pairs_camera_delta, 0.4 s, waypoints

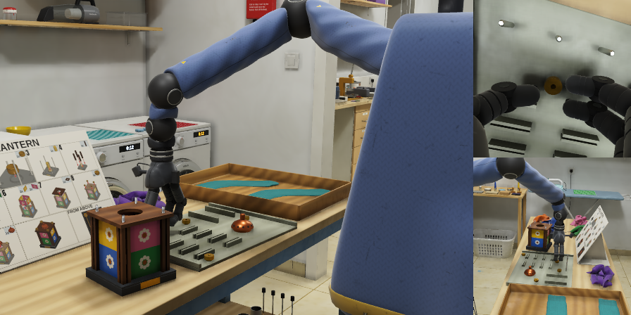R -194 180 1537, -1 98 19, 44 -16 88, 26, tips 0 -25 159, 15 24 160, -15 24 160. Camera 506, 2 -98 -19

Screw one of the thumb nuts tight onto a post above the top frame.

position x=+0 y=+21 z=+4 rotation rx=+0.2 ry=+0.0 rz=+0.0 grip=-1 thumb thumb_x=+0 thumb_y=+0 thumb_z=+0 index index_x=+0 index_y=+0 index_z=+0 middle middle_x=+0 middle_y=+0 middle_z=-1
